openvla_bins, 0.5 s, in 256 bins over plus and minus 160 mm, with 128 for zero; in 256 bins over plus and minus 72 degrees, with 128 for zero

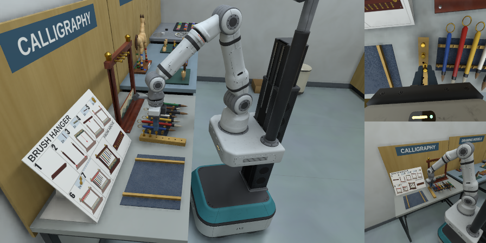R -120 24 1047, -4 83 56, 6 -55 83, 11. Base. Camera 687, 2 -83 -56

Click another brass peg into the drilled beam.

120 58 157 129 111 154 0 128 128 128
